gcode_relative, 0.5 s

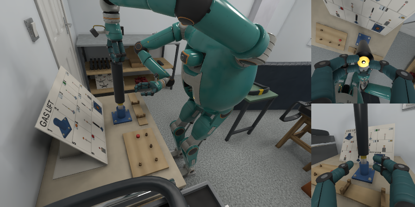R 402 -52 129, 94 35 2, 35 -94 -1, 45, tips 0 -31 145, 12 31 147, -12 31 147. L 523 -6 328, 0 -1 -100, 28 -96 1, 19, tips 0 20 130, 12 -16 130, -12 -16 130. Base. Camera 583 610 559, -32 -74 -60, -94 34 7

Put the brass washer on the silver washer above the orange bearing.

T1 G91 G1 X0.0 Y0.0 Z0.0 A0.0 B0.0 C0.0 S45.3
T2 G91 G1 X0.1 Y0.2 Z-7.9 A0.0 B0.0 C0.0 S2.4
T2 M100 (index) 0.0 0.2 1.1
T2 M100 (middle) 0.0 -0.3 1.4
